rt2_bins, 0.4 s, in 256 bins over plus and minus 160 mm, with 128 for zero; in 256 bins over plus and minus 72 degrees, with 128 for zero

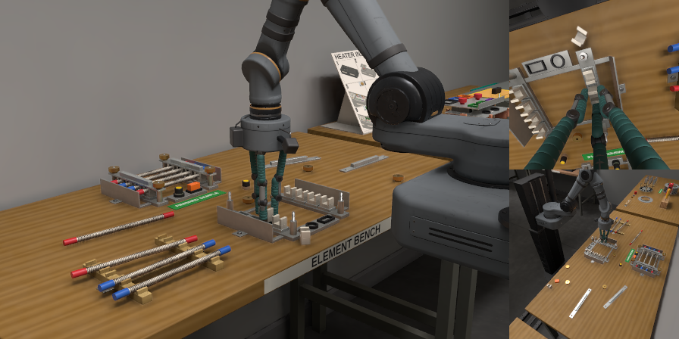R 504 66 40, 1 0 -100, -47 88 0, 22. Base. Camera -299 936 487, 66 -69 -29, -72 -69 -1

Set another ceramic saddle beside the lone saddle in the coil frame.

0 128 128 122 128 128 128 229 128 128 128
